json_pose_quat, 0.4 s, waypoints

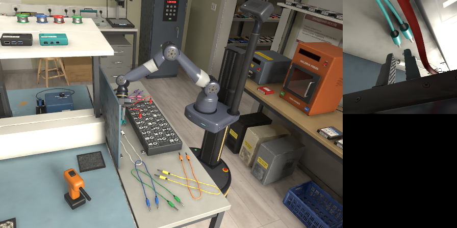R 610 -213 45, 39 46 -79, -77 64 0, 18. Base. Camera 1418 873 924, -65 -56 -52, -70 70 12
{"arm": {"position": [0.610, -0.213, 0.045], "rotation": [0.291, -0.402, 0.858, 0.134], "gripper": 0.018}, "base": [0.000, 0.000, 0.000]}

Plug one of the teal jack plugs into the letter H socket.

{"arm": {"position": [0.624, -0.196, 0.019], "rotation": [0.315, -0.371, 0.863, 0.134]}}
